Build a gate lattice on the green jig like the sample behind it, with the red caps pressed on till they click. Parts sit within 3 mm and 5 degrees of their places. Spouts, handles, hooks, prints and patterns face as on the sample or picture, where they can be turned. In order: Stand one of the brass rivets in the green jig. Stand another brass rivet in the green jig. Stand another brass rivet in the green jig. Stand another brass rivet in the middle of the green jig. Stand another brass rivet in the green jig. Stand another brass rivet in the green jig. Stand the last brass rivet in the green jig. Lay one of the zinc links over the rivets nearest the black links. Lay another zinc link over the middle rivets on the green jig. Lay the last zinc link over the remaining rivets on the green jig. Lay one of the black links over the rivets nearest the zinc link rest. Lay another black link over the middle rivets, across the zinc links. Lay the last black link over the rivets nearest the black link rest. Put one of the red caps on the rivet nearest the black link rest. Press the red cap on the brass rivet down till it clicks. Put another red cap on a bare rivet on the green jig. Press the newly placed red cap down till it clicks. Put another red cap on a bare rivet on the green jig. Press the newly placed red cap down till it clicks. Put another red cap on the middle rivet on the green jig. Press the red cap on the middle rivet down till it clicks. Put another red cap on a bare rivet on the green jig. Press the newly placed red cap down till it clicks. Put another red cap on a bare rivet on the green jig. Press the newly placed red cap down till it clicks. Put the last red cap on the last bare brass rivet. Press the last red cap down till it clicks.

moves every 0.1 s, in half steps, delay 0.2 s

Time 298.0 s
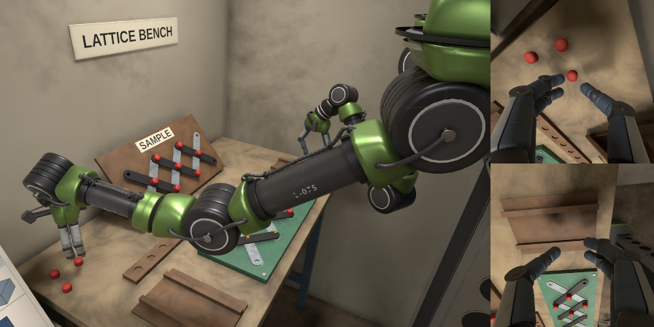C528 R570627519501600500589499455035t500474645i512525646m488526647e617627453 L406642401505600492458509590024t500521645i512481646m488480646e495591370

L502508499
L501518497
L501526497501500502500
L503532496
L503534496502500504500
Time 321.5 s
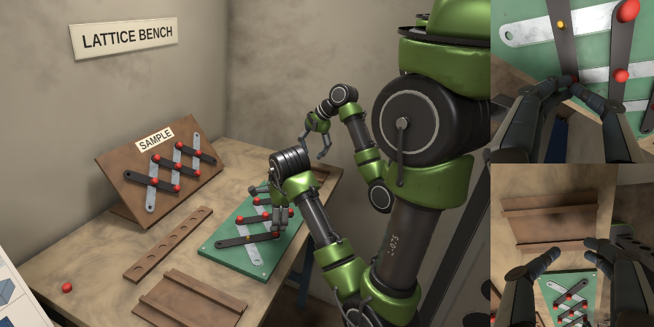C528 R571627519501600500589499455035t500474645i512525646m488526647e617627453 L530641429500600497495503600000t500505642i512491644m488495644e570626348

L502544499t500499500m500502500
L502546499i500505499m500503500
Lt500498500i500506499
L502546499t500497500m500504500
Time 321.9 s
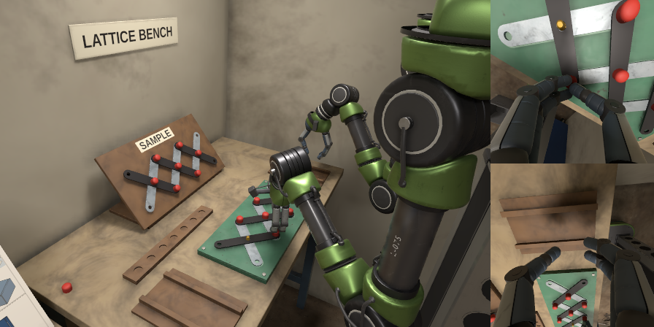C528 R571627519500600500589500455035t500474645i512525646m488526647e617626452 L530641429499600497495502600000t500504641i512491644m488494644e570626348

Lt500497499i500508499m500505499
Lt500496499
hold
Lt500494498i500510498m500507499
L502542499
L502534499t500493498i500511498m500508499
L499522498t500492497m500509498
L491504496498498496500
L471492488501494497500t500493497m500506498
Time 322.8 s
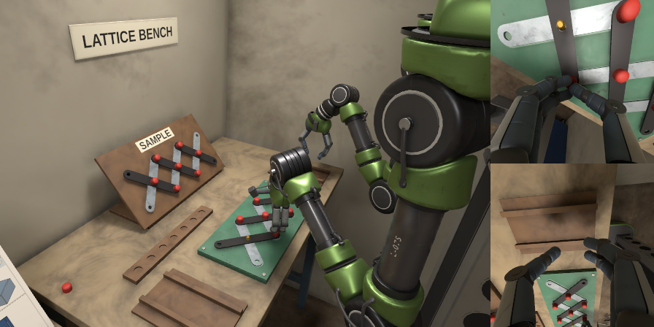C528 R571627519500600500589500455035t500474645i512525646m488526647e617627453 L530642429499600497495503600000t500505641i512491644m488495643e570627348

L447482476503488501500t500501501i500504500m500498501
L416478465507484505500t500509504i500494502m500491503
L392480453508478507500t500511504i500490502m500489503
L377488447511476508500i500492502
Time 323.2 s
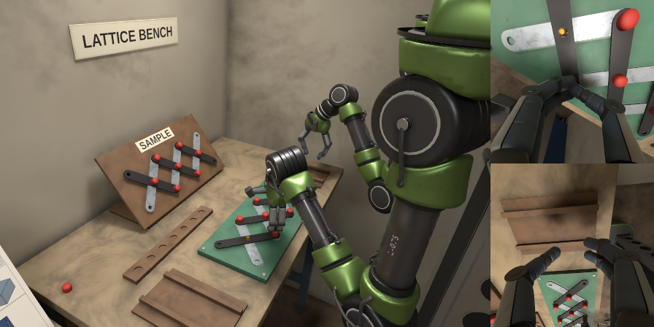C528 R571628520501600500589499455035t500474645i512525646m488526647e617627453 L525640427500600497491503600000t500504641i512495644m488496644e569627349

L368494443511474508500t500505502m500495501
L364498443509472509500
L364500443509472509500
L362500444510472511500
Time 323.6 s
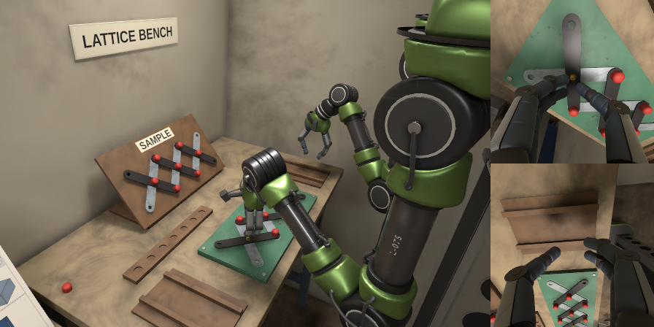C528 R570627519501600500589499455035t500474645i512525646m488526647e617627453 L506638420497600503479497598011t500515645i512487646m488486646e568627352

L364498443510472511500
L363498441510472511500
L363498441509472509500
L362500444509472509500
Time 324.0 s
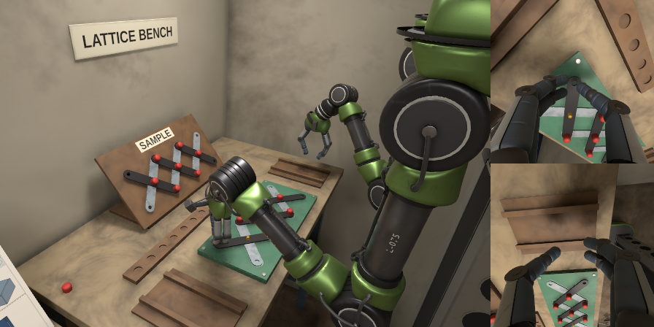C528 R570627519501600500589499455035t500474645i512525646m488526647e617627453 L485638411492599507465490593012t500515646i512487647m488486646e561626356

L364500443509472509500
L364500443510472511500
L364498443512472510500
L364498443512472510500
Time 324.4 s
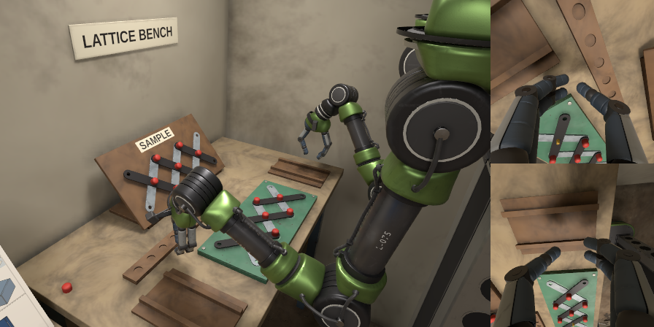C528 R570627519501600500589499455035t500474645i512525646m488526647e617627453 L463638403487599511452484586012t500515646i512487647m488486646e551625358

L364498443510472511500
L364498443509472509500
L364498443509472509500
L369500444509474509500
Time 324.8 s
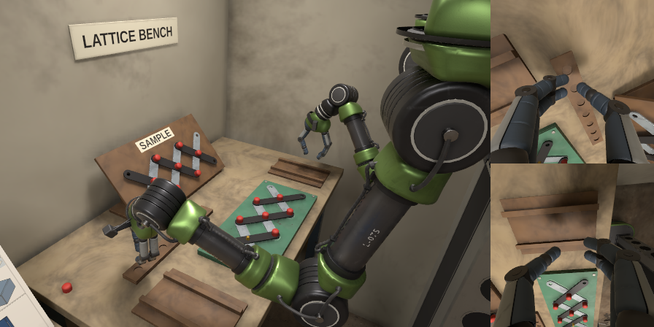C528 R570627519501600500589499455035t500474645i512525646m488526647e617627453 L442638394480597514440477577012t500515646i512486647m488486646e539623358

L378504444509476509500
L400510446506480508500
L422516450505486506500
L450518461
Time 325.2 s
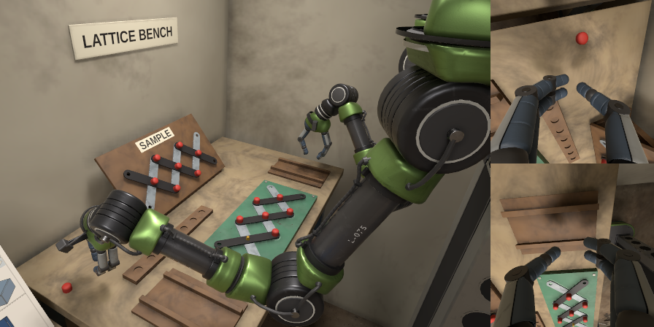C528 R570627519501600500589499455035t500474645i512525646m488526647e617627453 L421639385475595516432471567012t500515646i512486647m488486646e528618356

L469516471501496502500
L486512482
hold
hold
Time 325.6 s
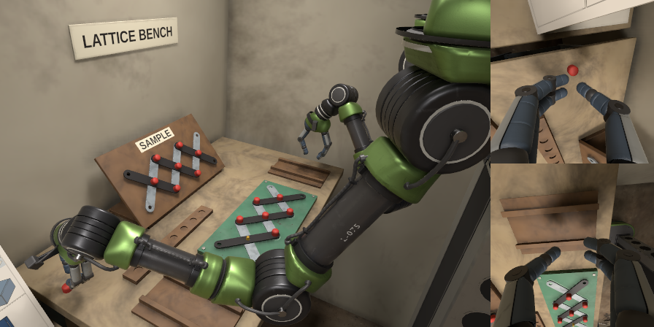C528 R570627519501600500589499455035t500474645i512525646m488526647e617627453 L412641379472595516429468563012t500515646i512486647m488486646e524616355

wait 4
L503498501
hold
hold
L502508499
L500516496
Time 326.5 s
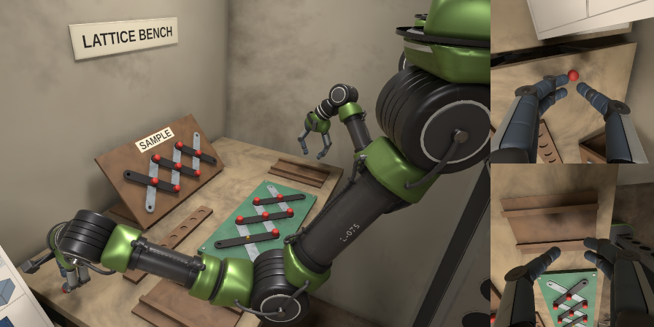C528 R570627519501600500589499455035t500474645i512525646m488526647e617627453 L412642379472595516429469563012t500515646i512486647m488486646e524616355

L496528493
L495534491
L497530495
L500522496
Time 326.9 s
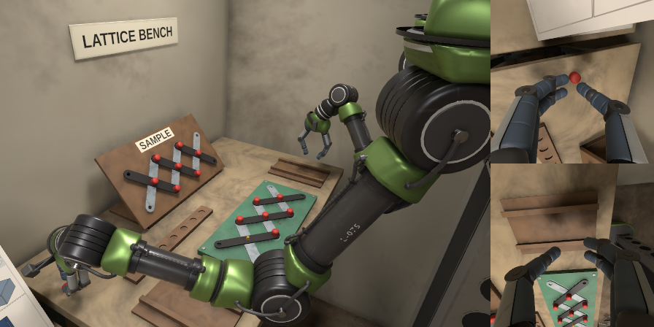C528 R570627519501600500589499455035t500474645i512525646m488526647e617627453 L411646378472595516429469563012t500515646i512486647m488486646e524616355

L502512499
hold
hold
hold
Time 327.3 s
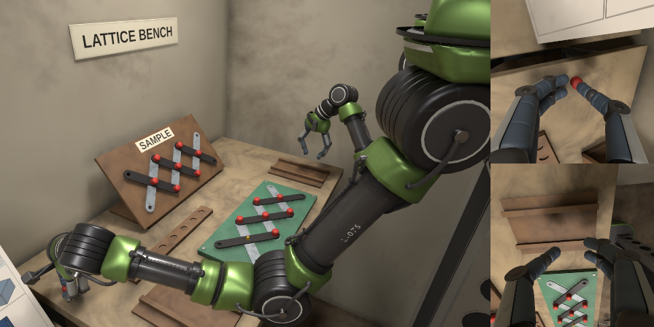C528 R571627519501600500589499455035t500474645i512525646m488526647e617627453 L411648378472595516429468563013t500516646i512486647m488486646e524617355

hold
L503502501
L505502504t500499499
L508500511
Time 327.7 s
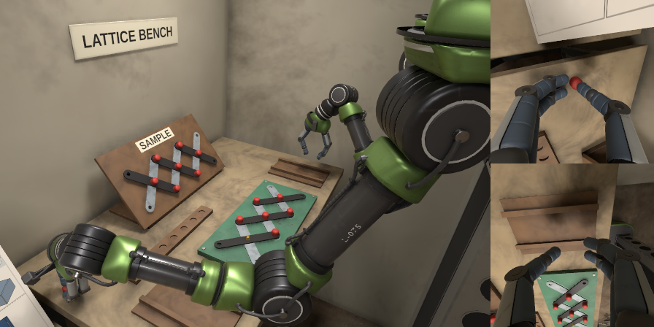C528 R570628519501600500589499455035t500474645i512525646m488526647e617627453 L411648378472595516429468563013t500516646i512486647m488486646e524617355

L512500519
L515500524
L517500523
L516498521t500500501
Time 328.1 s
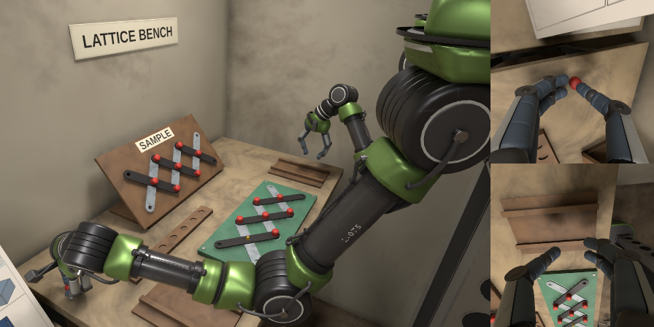C528 R570627519501600500589499455035t500474645i512525646m488526647e617627453 L412648380472595516429468563012t500515645i512486647m488486646e525617355

L510486515
L507474510
L503466505
L503464501
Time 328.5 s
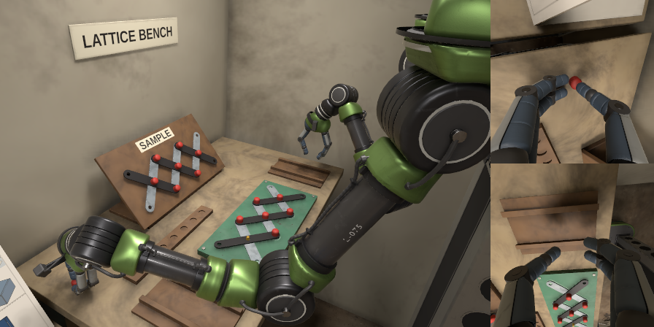C528 R570627519501600500589499455035t500474645i512525646m488526647e617627453 L414647383472595516429469563012t500515646i512486647m488486646e527618356

L502474499
hold
hold
hold
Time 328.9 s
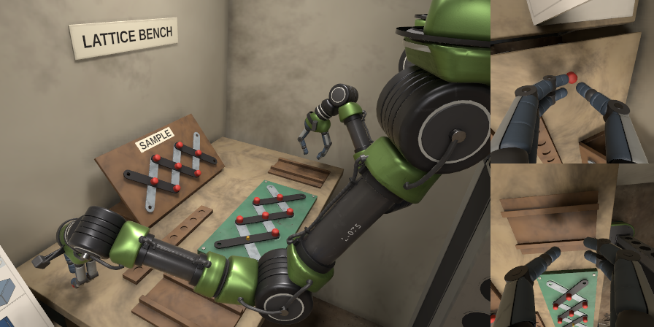C528 R570627519501600500589499455035t500474645i512525646m488526647e617627453 L414643383472595516429468563012t500515646i512486647m488486646e526617356

Lt500501500
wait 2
L503492501
L505486502500502500500
L513480504496510497500
L524476508490520494500t500504500i500495500m500496500
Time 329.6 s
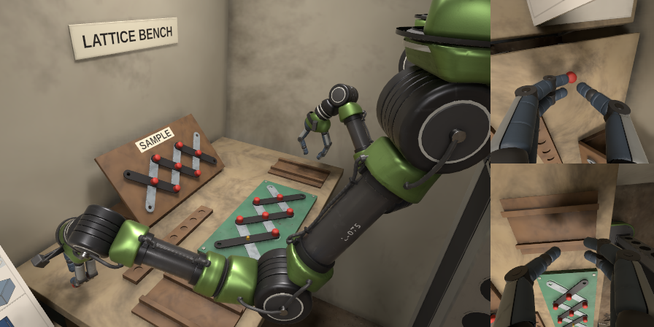C528 R570627519501600500589499455035t500474645i512525646m488526647e617627453 L414642383472595516429469563013t500515646i512486647m488486646e525617356

L536478513483536489500t500506500i500494500m500494500
L542482516478548484500t500505500
L532490517474558480500i500497500
L512494514473566478500
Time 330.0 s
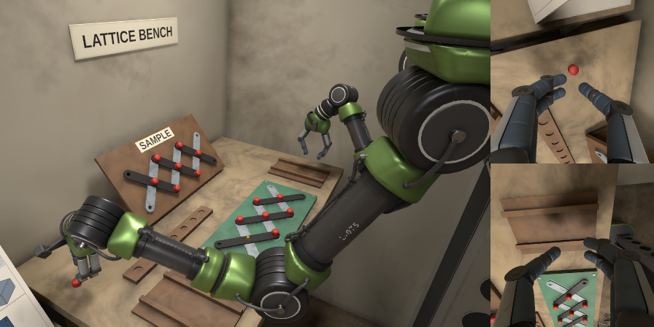C528 R570627519501600500589499455035t500474645i512525646m488526647e617627453 L419639385479597513438477575022t500520646i512482647m488481646e523616357

L479498511470570477500
L455502505470568477500
L445506504474560480500
L451512501480548483500
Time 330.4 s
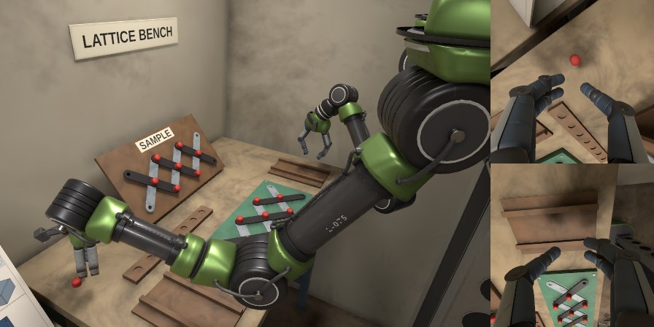C528 R570627519501600500589499455035t500474645i512525646m488526647e617627453 L418639386493600502467496594024t500521646i512480647m488480646e510608359

L467514502487532489500
L482514500493518495500
hold
hold
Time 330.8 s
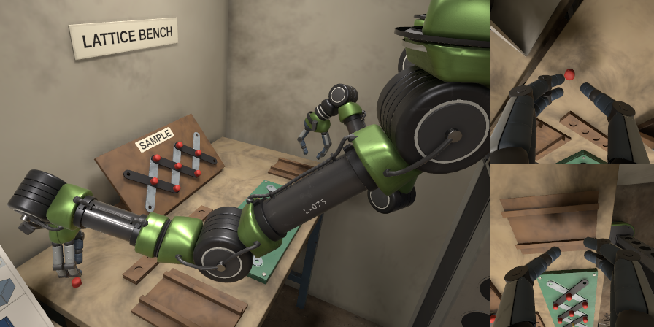C528 R570627519501600500589499455035t500474645i512525646m488526647e617627453 L411641386501600493488507599024t500521646i512480647m488480646e498597362

hold
L502500499
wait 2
L504508495
L506516495499500498500
